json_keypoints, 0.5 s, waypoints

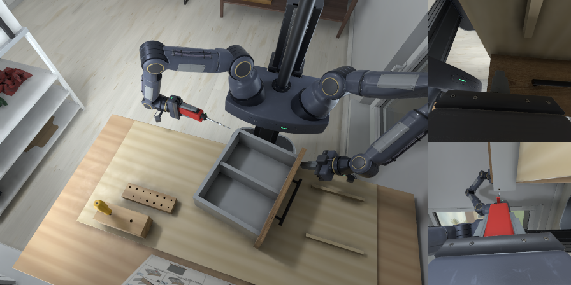R 224 -348 82, 6 100 0, 6 0 -100, 42. L 344 158 78, -17 -67 -72, 97 -24 0, 0. Base. Camera 854 -47 988, -48 -16 -86, -29 96 -2
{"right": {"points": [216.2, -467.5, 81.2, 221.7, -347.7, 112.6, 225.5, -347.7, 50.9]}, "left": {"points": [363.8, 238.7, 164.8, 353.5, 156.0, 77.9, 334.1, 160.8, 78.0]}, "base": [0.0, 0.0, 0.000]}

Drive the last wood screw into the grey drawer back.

{"right": {"points": [210.8, -440.9, 76.9, 223.2, -322.1, 105.2, 223.8, -321.1, 53.5]}, "left": {"points": [364.0, 238.9, 164.5, 353.6, 156.2, 77.7, 334.2, 161.0, 77.7]}}
